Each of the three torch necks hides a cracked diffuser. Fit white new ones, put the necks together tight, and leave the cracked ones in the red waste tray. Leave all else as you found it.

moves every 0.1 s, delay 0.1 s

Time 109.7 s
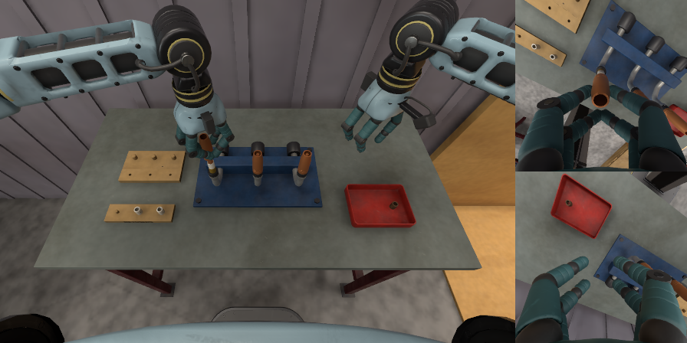C557 R556600334500600500413500451032t519476631i519524631m481524631r481476631e609550279 L474601327500600500586500550016t519515630i519483630m481496627r481505627e405545294 E500557

L499511498501505500500
L499508498501511500500
L498506498500516500500
L497504497500519500500
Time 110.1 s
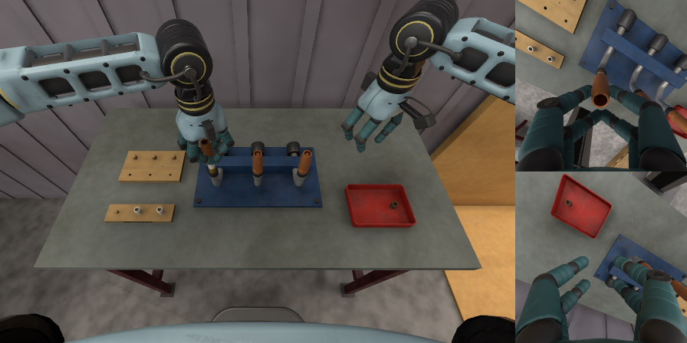C557 R556600334500600500413500451032t519476631i519524631m481524631r481476631e609550279 L474605327500600500589500546016t519515630i519483630m481496627r481505627e405547294 E500557

L496503497500521500500
L496504498500520500500
L496506498500518500500
L497509499500514500500
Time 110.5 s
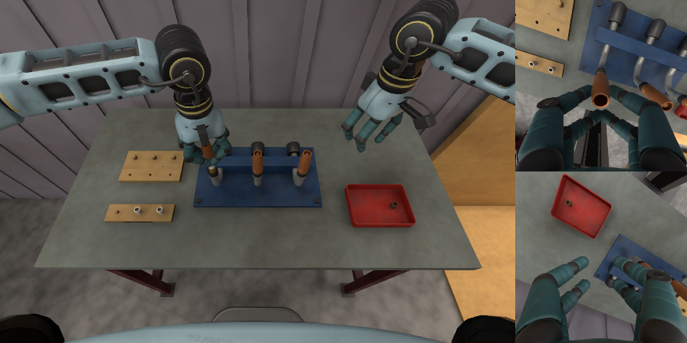C557 R556600334500600500413500451032t519476631i519524631m481524631r481476631e609550279 L473606326500600500597500526016t519515630i519483630m481496627r481505627e404548294 E500557

L498511499500510500500
L499513499
L500513499500500500500
L501512499500494500500
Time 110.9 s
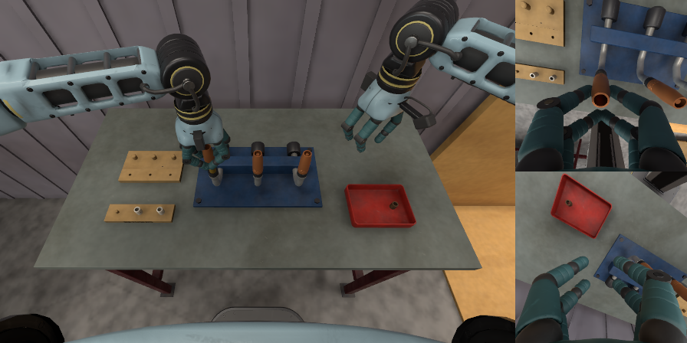C557 R556600334500600500413500451032t519476631i519524631m481524631r481476631e609550279 L473609326500600500599500513016t519515630i519483630m481496627r481505627e404549294 E500557

L502510499501489500500
L502509499501483500500
L503509499500479500500
L503509500500477500500
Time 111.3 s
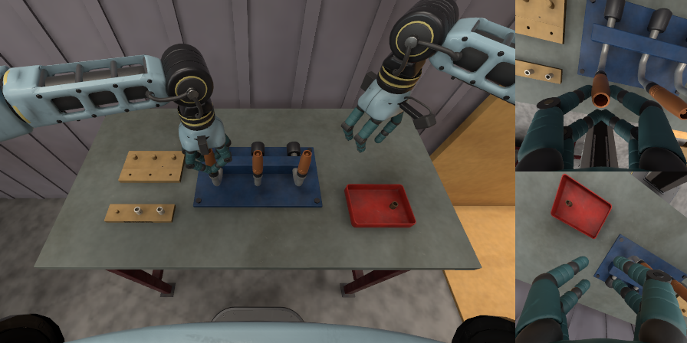C557 R556600334500600500413500451032t519476631i519524631m481524631r481476631e609550279 L473613327499600500597500522016t519515630i519483630m481496627r481505627e404551294 E500557

L503509501500477500500
L502508501500480500500
L502508500499484499500e503500502
Re499498501 L501506500499489499500e502501501
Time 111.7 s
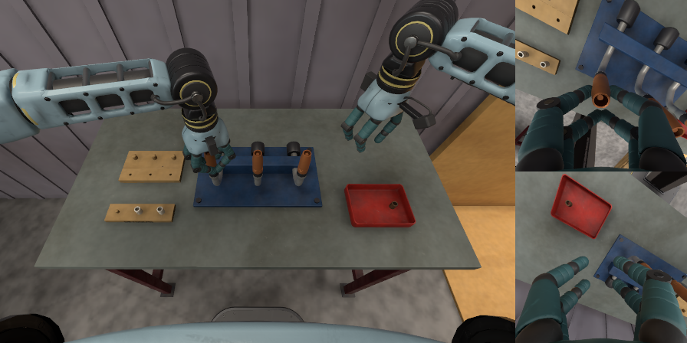C557 R556600335500600500413500451032t519476631i519524631m481524631r481476631e609550279 L474614328499600501589500545015t518515630i519484630m481496627r481505627e406552295 E500557

L500505499e502501501
Le502502501
hold
hold
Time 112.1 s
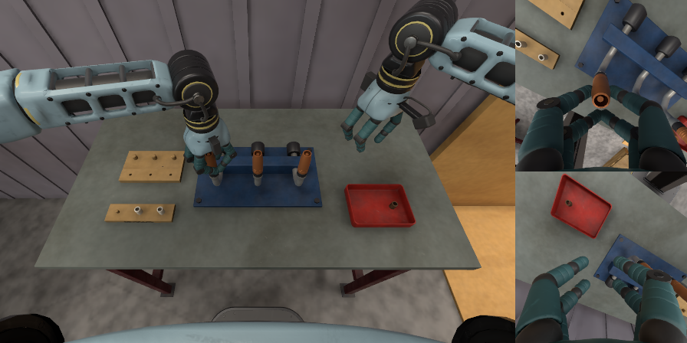C557 R556600335500600500413500451032t519476631i519524631m481524631r481476631e609550279 L475615328500600501585500553015t518515630i519484630m481496627r481505627e406552295 E500557

hold
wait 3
L499501499499503500500
L499499498499506500500
L499497498499506500500
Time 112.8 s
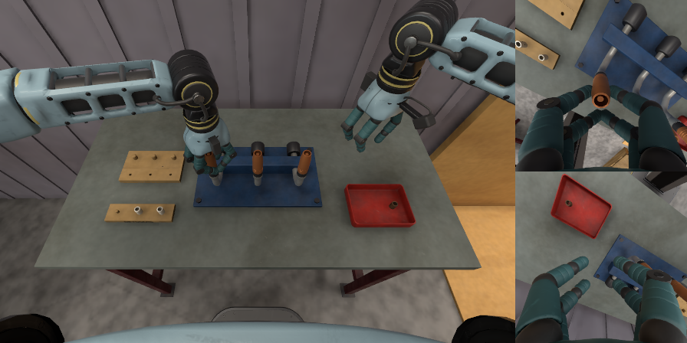C557 R556600335500600500413500451032t519476631i519524631m481524631r481476631e609550279 L475615328499600500585500552016t518515630i519484630m481496627r481505627e406551295 E500557

L499496498500505499500
hold
L499497499500502500500
hold
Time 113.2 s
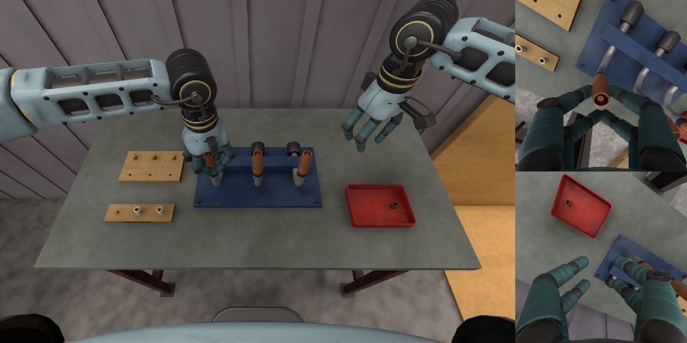C557 R556600334500600500413500451032t519476631i519524631m481524631r481476631e609550279 L474614327500600500588500548016t519516630i519484630m481496627r481505627e405551294 E500557

L500497499
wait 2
L500499499t500484494i500526487m500517490r500483490
Lt501500500i500499500m500501500r500501500
Lt500502500i500498500m500498500r500502500
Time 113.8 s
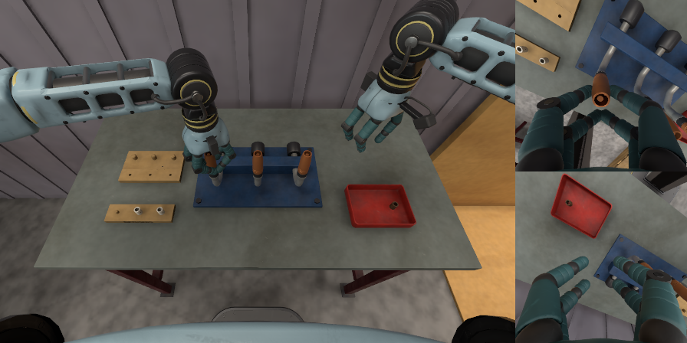C557 R556600334500600500413500451032t519476631i519524631m481524631r481476631e609550279 L474614327500600499588501547016t519516630i519484630m481496627r481505627e406551294 E500557

R500500499 L500498499t500504500i500496500m500496500r500504500
L499490498t499509500i500491500m500486502r500512502
L501480498t499510500i500490500m500484503r500514503
L510469498500501500500t500506500i500494500m500485503r500514503
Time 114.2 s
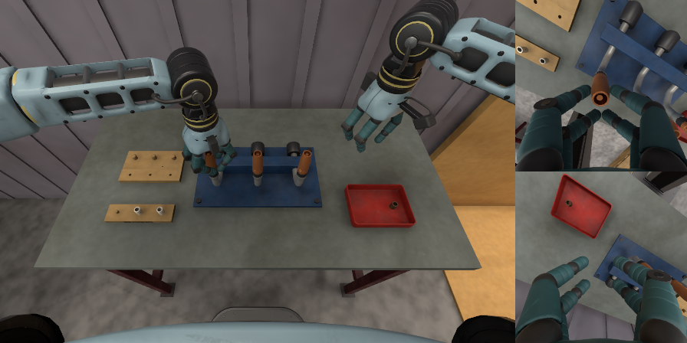C557 R556600334500600500413500451032t519476631i519524631m481524631r481476631e609550279 L474614327499600500588501547026t519521631i519478631m481491628r481510627e406551295 E500557

L523464498500503500500t500502500i500499500m500490502r500510502
L542471498500505500500m500494501
L556484498500506500500m500496501r500504501
L564497498500507499500
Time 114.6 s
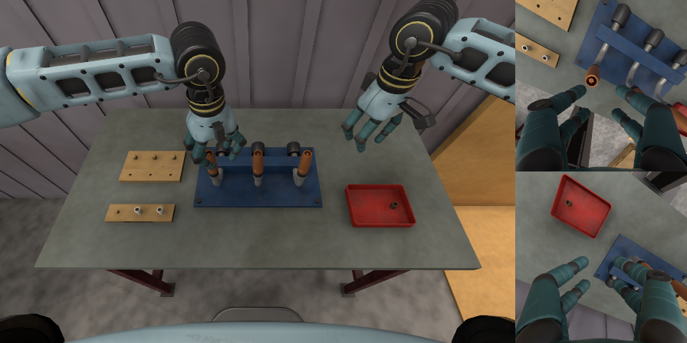C557 R556600334500600500413500451032t519476631i519524631m481524631r481476631e609550279 L480604327499600500589501545037t519527631i519473631m481476631r481524630e410547297 E500557

L562508498500507499500
L545521497
L525532498
L509537498
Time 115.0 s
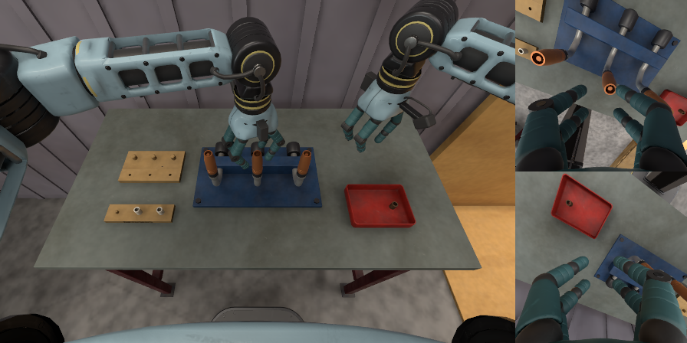C557 R556600334500600500413500451032t519476631i519524631m481524631r481476631e609550279 L499605326499600499592501538037t519527631i519474631m481474631r481526631e426548302 E500557

L501535498
L498524498
L499513499
hold
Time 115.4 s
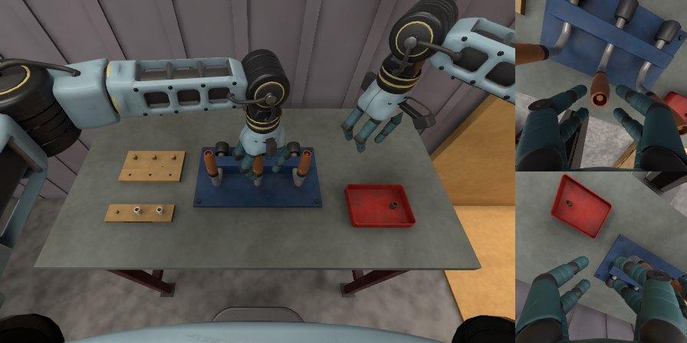C557 R556600334500600500413500451032t519476631i519524631m481524631r481476631e609550279 L502615326500600499593500538037t519527631i519474631m481474631r481526631e429553303 E500557

hold
hold
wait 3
L498499499
hold
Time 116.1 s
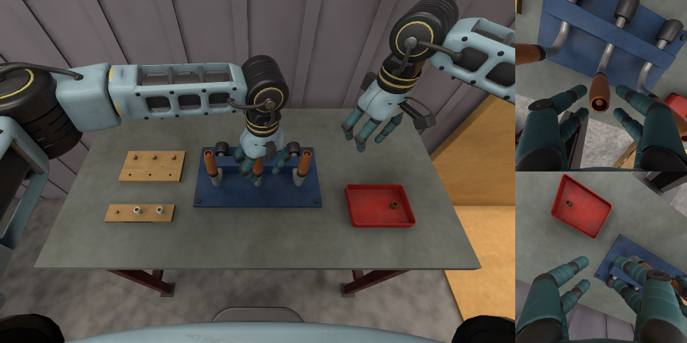C557 R556600334500600500413500451032t519476631i519524631m481524631r481476631e609550279 L501617326500600500593500538037t519527631i519474631m481474631r481526631e429553303 E500557

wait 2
L499501499t500495500i500504500m500505500r500495500
L498502499
Li500504500m500505500r500495500
Lt500496500i500504500m500505500r500495500
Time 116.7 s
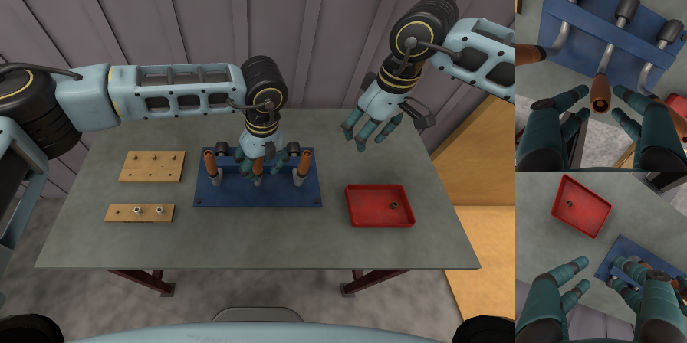C557 R556600334500600500413500451032t519476631i519524631m481524631r481476631e609550279 L501617326500600500593500538030t519523631i519477631m481478631r481523631e429553303 E500557

Lt500496500i500504500m500505500r500495500
L499499499t500496500i500504500m500505500r500495500
Lt500496500i500504500m500505500r500495500
Lt500501500i500504500m500505500r500495500
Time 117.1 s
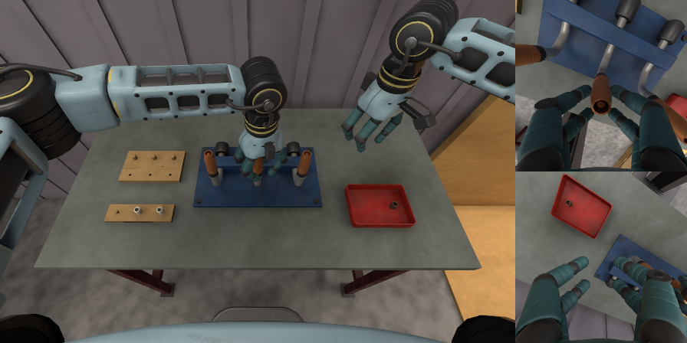C557 R556600334500600500413500451032t519476631i519524631m481524631r481476631e609550279 L501617326500600500593500538022t519519631i519481631m481483631r481517631e429554303 E500557

Lt500501500i500499500m500505500r500495500
Lm500505500r500495500
Lt500493498i500509497m500508497r500492497
Lt500481492i500528487m500525486r500475486
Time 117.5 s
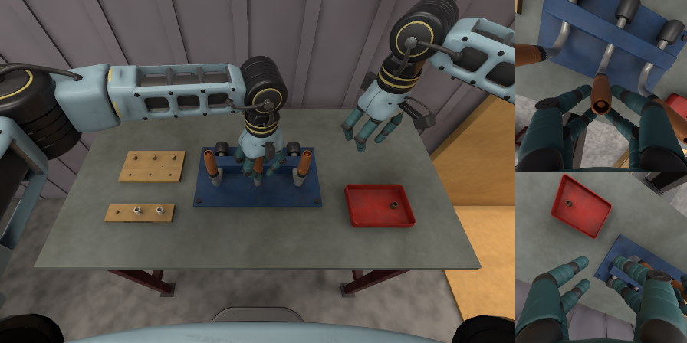C557 R556600334500600500413500451032t519476631i519524631m481524631r481476631e609550279 L501617326500600500593500538023t519519631i519480631m481488631r481512631e429553303 E500557

Lt500471485i500542474m500537472r500463472
Lt500469482i500544468m500535470r500465470
Lm500534471r500466471
L499498499i500543469
L499495499r500467472
L499490499
L499482499
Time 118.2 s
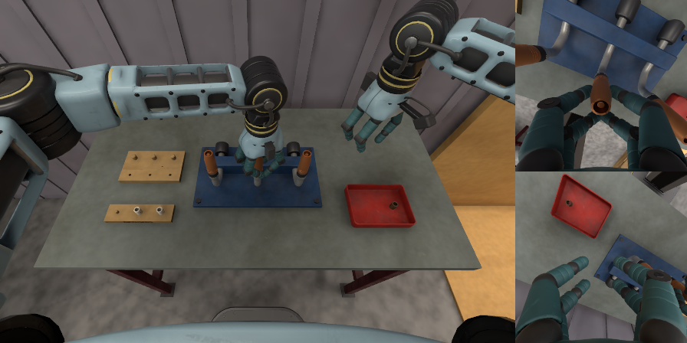C557 R556600334500600500413500451032t519476631i519524631m481524631r481476631e609550279 L501617326500600499593500538016t519516630i519484630m481495628r481505628e429553302 E500557

R497499498 L499471499
R490499497 L500454498
R480499497 L497443498
R464500499 L483445501
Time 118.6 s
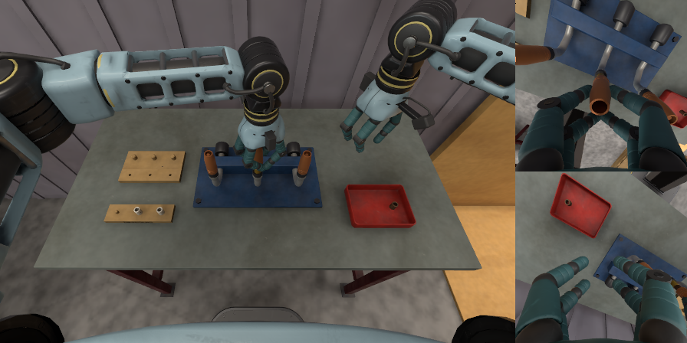C557 R555600334500600500413500451032t519476631i519524631m481524631r481476631e609550279 L501608326500600500593500538016t519515630i519483630m481495628r481505628e428550303 E500557

R450500500 L466454505
R439500500 L448470509e461484488
R433500499 L435484510e451492483
R432499498 L428494510t500471484i500544468
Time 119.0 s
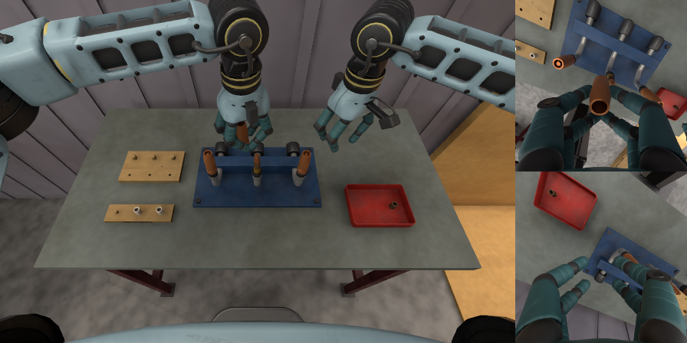C557 R540601335500600500413500451032t519476631i519524631m481524631r481476631e601550286 L491594328500600500593499538016t519515630i519483630m481495628r481505628e421544301 E500557

R432499498 L426499511
R433500498 L427504513
R433501498 L430511516
R436503498 L438525520
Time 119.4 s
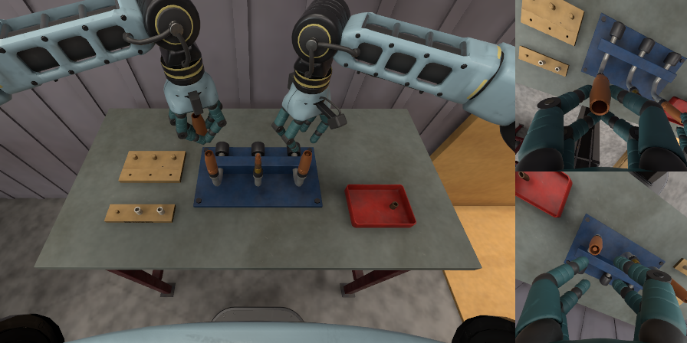C557 R519601335501600499413500451032t519476631i519524631m481524631r481476631e587550295 L469594333501600500593499538016t519515630i519483630m481495628r481505628e405544294 E500557

R441506498 L447538523
R453510498 L456549526
R466513498 L461555527
R481510499 L465557528
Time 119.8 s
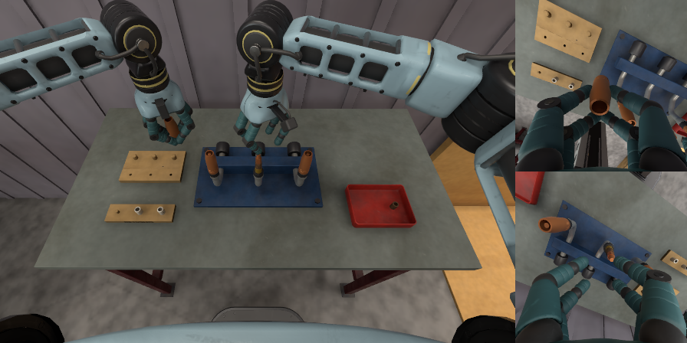C557 R501603335501600499413500451032t519476631i519524631m481524631r481476631e571550301 L453606341501600499593499538016t519515630i519483630m481495628r481505628e397548288 E500557

R492506499 L466558528
L470557525
L474555521
L483548513
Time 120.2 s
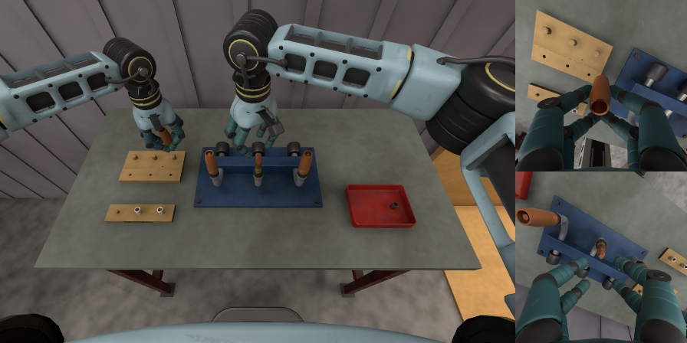C557 R498605335500600500413500451032t519476631i519524631m481524631r481476631e567551301 L442624350501600498593500538016t519515630i519483630m481495628r481505628e397555288 E500557

L491539507
L497525502
L500514499
hold
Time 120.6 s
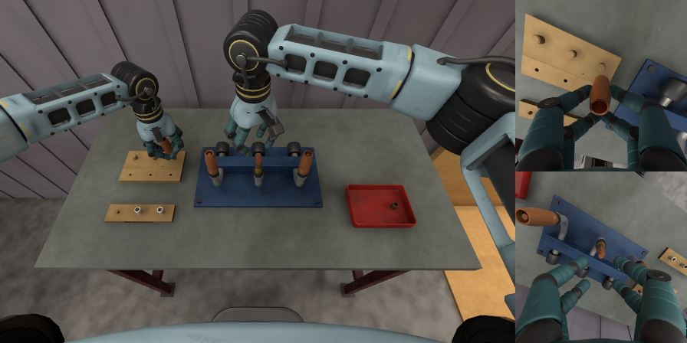C557 R498605335500600500413500451032t519476631i519524631m481524631r481476631e567551301 L438636353500600499593500538016t519515630i519483630m481495628r481505628e400561289 E500557

Lt500472484i500544467
L501499499
hold
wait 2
L502498498
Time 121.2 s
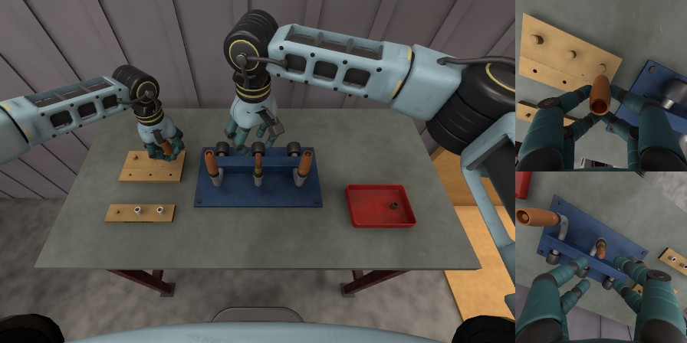C557 R498605335500600500413500451032t519476631i519524631m481524631r481476631e567552301 L438637353500600500593500538016t519515630i519483630m481495628r481505628e400562289 E500557

R502499498 L504498498
hold
hold
hold
hold
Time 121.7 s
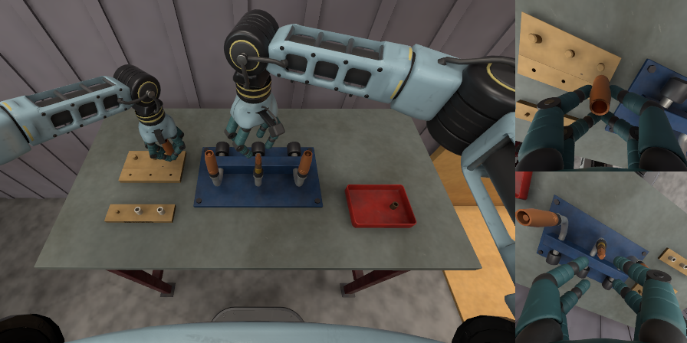C557 R498605335500600500413500451032t519476631i519524631m481524631r481476631e567551301 L439637352500600500593500538016t519515630i519483630m481495628r481505628e400562289 E500557

R501508499t500502500i500498500m500498500r500502500 L498500505500500501500
R500516499t500504500i500495500m500496500r500505500 L496502510500500502500
R501524499t500504500 L496507512500500503500
R501525499t500504500i500495500m500496500r500505500 L497512511
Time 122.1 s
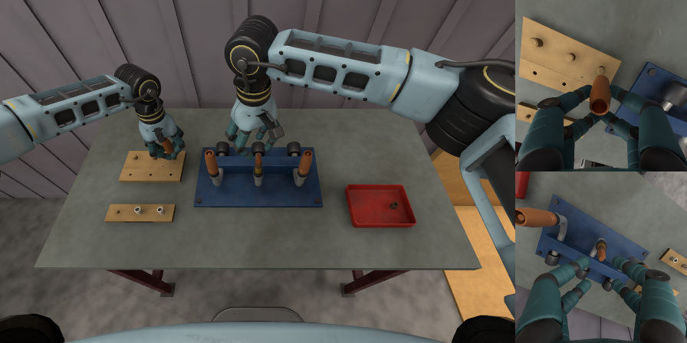C557 R498608335500600500413500451027t519479631i519522631m481522631r481478631e567552301 L438637355499600499593501538016t519515630i519483630m481495628r481505628e401562290 E500557

R501518499t500504500i500495500m500496500r500505500 L498517507500500502500
R501510499t500504500i500495500m500496500r500505500 L499519503
Rt500504500i500495500m500496500r500505500 L500518500
R501501498500499500500t500504500i500495500m500496500r500505500 L501514499
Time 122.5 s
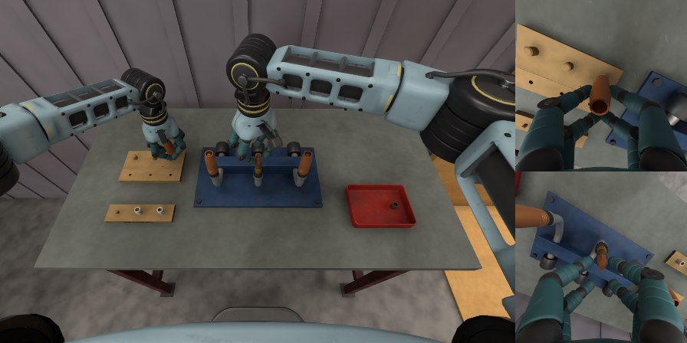C557 R498614335500600500413500451017t519483631i519516631m481517631r481484631e567555301 L437643357497600499593503538016t519515630i519483630m481495628r481505628e405564292 E500557

R500500498500497500500t500504500i500495500m500496500r500505500 L501508499
R500499498500493500500t500504500i500498500m500496500r500505500 L501504498
R499499497500482500500t500504500i500501500m500496500r500503500
R498499496500469500500t500499500i500499500m500498500r500501500 Lt500472485i500544466
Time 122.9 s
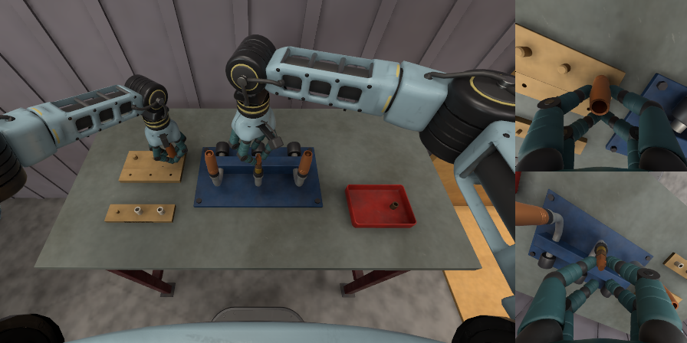C557 R498614335500600500415500447010t519487631i519513631m481513631r481489631e567555301 L437646357497600499593503538016t519515630i519483630m481495628r481505628e406566292 E500557

R496500493500452501500t500510495i500480491m500484493r500517492
R495499490500439501500t500521488i500464478m500470480r500531479
R496499488500430501500t500527483i500458469m500464472r500536471
R498499488500426500500i500461470m500468475r500532474
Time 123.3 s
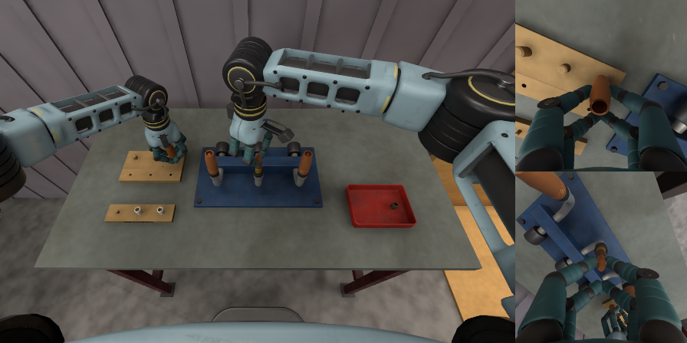C557 R496614333500600500452500412006t519489630i519511631m481506628r481496628e566555301 L437646357497600499593503538016t519516630i519483630m481495628r481505628e406566292 E500557

R501499487501424500500i500460469m500467474r500533473
R503499487501424500500t500527483i500459467m500466473r500533472
R506499488500424500500m500466472r500534471
R508499489500424500500
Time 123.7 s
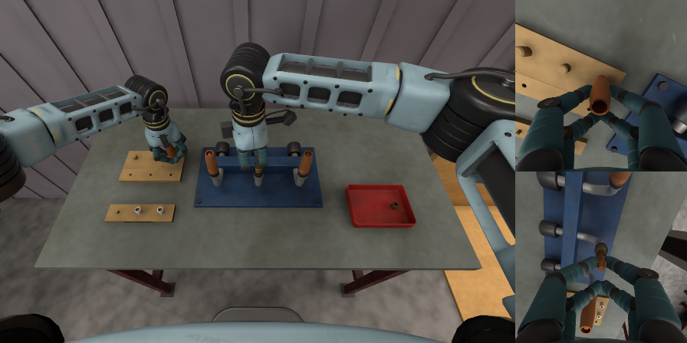C557 R496614329500600500531500405005t519490629i519511631m481506628r481496628e567555301 L437646357497600499593503538016t519516630i519483630m481495628r481505628e406566292 E500557

R510499490500424500500
R512499492500424500500
R513499495500424500500
R514498497500424500500
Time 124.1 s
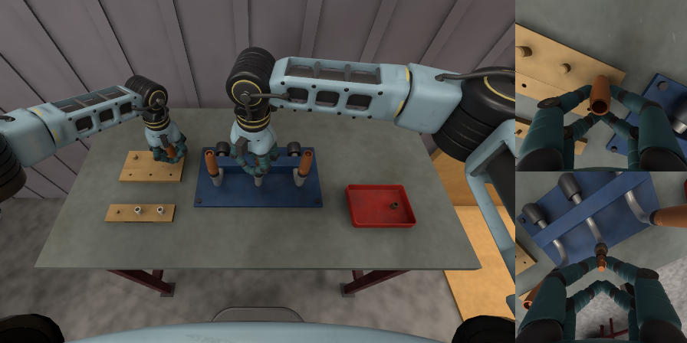C557 R498614326500600500591500459005t519490629i519511631m481506628r481496628e570554301 L437646357497600499593503538016t519516630i519483630m481495628r481505628e406566292 E500557

R514498500500424500500
R514499502500424500500
R513499505500424500500
R512499507500424501500
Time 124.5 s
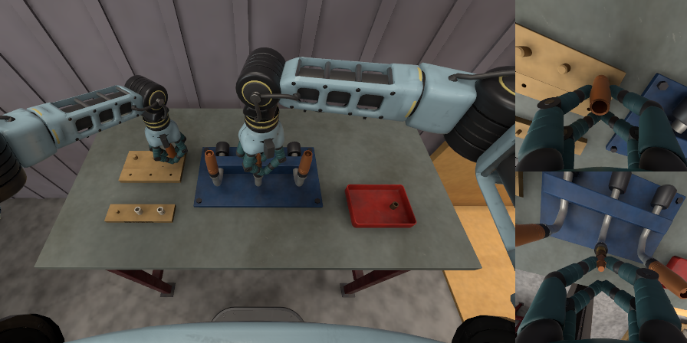C557 R502614326500600500592500540005t519490629i519511631m481506628r481496628e573554300 L437646357497600499593503538016t519516630i519483630m481495628r481505628e406566292 E500557

R510499509500424501500
R508499510500424500500e501496500
R505498511500424500500e498495501 Le503497503
R503498512500424500500 Li501544465
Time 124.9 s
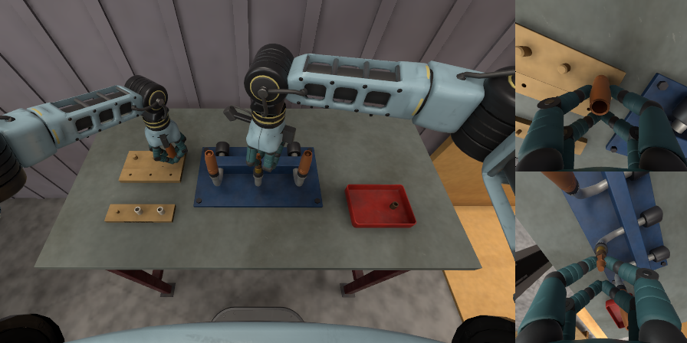C557 R504614329500600500533500595005t519490629i519511631m481506628r481496628e575553300 L437646357497600499593503538016t519516630i519483630m481495628r481505628e406566293 E500557

R500499512500424500500
R498499511500425501500
R496499510500429501500
R495499508500436500500
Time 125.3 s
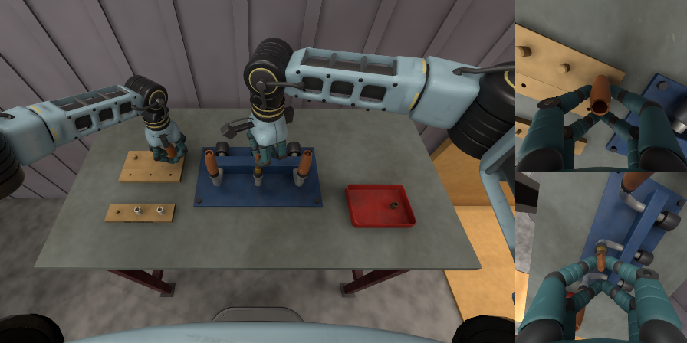C557 R504614333500600500453500588005t519490629i519511631m481506628r481496628e574552300 L437646357497600499593503538016t519516630i519484630m481495628r481505628e406565293 E500557

R496498505500455500500
hold
hold
hold
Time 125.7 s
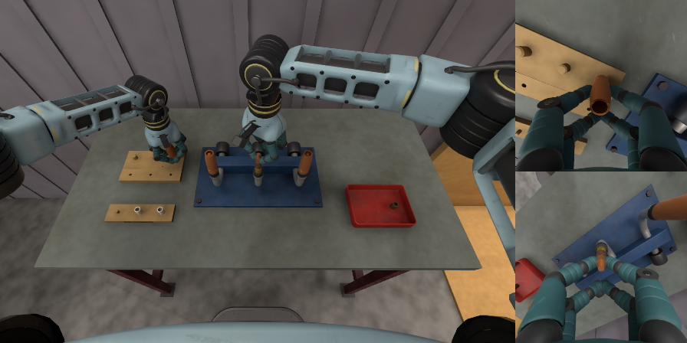C557 R503614335500600500417500556005t519490629i519511631m481506628r481496628e571552301 L437646357497600499593503538016t519516630i519484630m481495628r481505628e406565293 E500557

hold
Rt499527483i500459466
Rt499521488i500466477m500473481r500527480 Lt499479490i501537476m500527480r500473480
Rt500508497i500487495m500490495r500510495 Lt500492498i500514495m500510495r500490495
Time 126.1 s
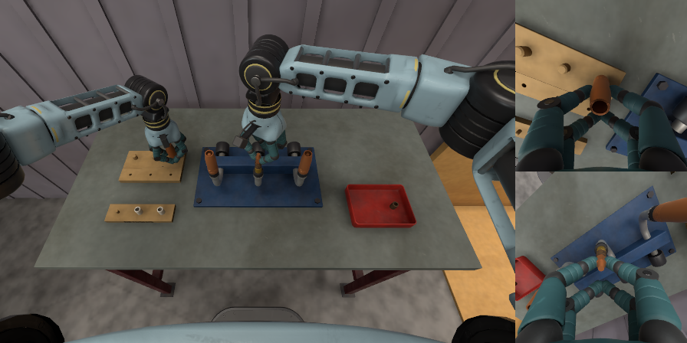C557 R503614335500600500417500555005t519490629i519511631m481506628r481496628e571552301 L437646357497600499593503538016t519516630i519484630m481495628r481505628e406565293 E500557

R502499499500504500500t501499500i500501500m500501500r500499500 Lt500501500i500499500m500499500r500501500
R504499497500517500500t501497500i500503500m500503500r500497500 Lt501503500i500497500m500497500r500503500
R505499495500532500500t500496500i500504500m500504500r500496500 Lt500505500i500495500m500495500r500505500
R506499492500550500500 Lt500509500i500492500m500486502r500514502
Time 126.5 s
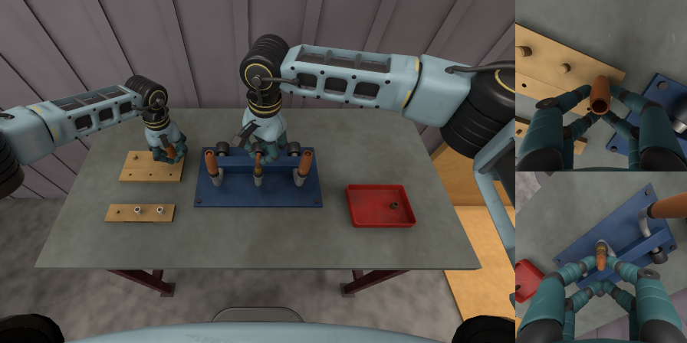C557 R503614334500600500422500562011t520487630i519513631m481509629r481494629e571552301 L437646357497600499593503538022t519518630i519480631m481493628r481507628e406565293 E500557

R506499490500564500500t500499500 L501497499i500492500m500485502r500515502
R505500488500573500500t500499500i500502500m500504501r500493501 L501489499t500503500i500497500m500487502r500513502
R504500487500578500500t500499501i500502500m500505502r500492502 L501477498m500492501r500508501
R501500486500579500500t499498501m500505502 L499462493t500499501
